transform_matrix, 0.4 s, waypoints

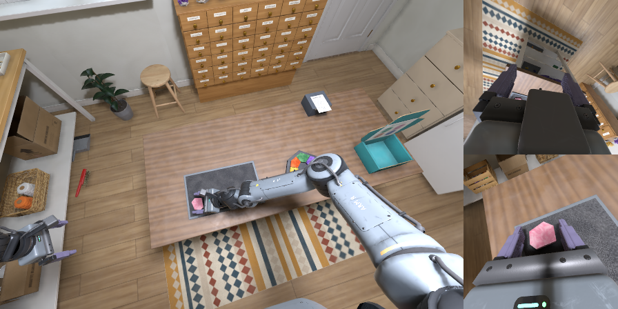R 388 110 903, 18 75 -63, 97 -23 0, 70. L 338 525 1094, 10 -5 -99, 95 31 8, 94. Head -13 66. Camera 218 -14 1758, 40 -9 -91, -23 -97 0
right matrix: 0.150 0.972 0.181 0.388 0.612 -0.235 0.755 0.110 0.776 -0.002 -0.631 0.903; gripper: 0.070
left matrix: -0.300 0.949 0.096 0.338 0.951 0.306 -0.051 0.525 -0.078 0.076 -0.994 1.094; gripper: 0.094
head: -0.235 1.151

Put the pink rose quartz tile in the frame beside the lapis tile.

right matrix: 0.150 0.972 0.181 0.387 0.613 -0.235 0.754 0.109 0.776 -0.002 -0.631 0.901; gripper: 0.043
left matrix: -0.301 0.949 0.096 0.338 0.950 0.307 -0.051 0.525 -0.078 0.076 -0.994 1.094
